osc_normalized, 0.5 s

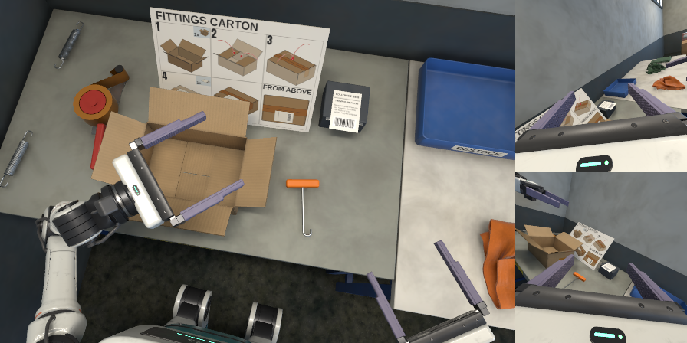R 371 -340 272, 80 59 -10, 60 -78 19, 128. L 476 44 365, 69 -72 -7, -72 -68 -15, 128. Base. Camera 281 -76 995, 27 7 -96, 23 -97 0

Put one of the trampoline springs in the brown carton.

[0.287, 0.235, -0.214, -0.281, 0.219, 0.419, -0.38, -0.012, 0.663, -0.285, 0.009, 0.141, 0.245, -0.72, 0.000, 0.000, 0.000]
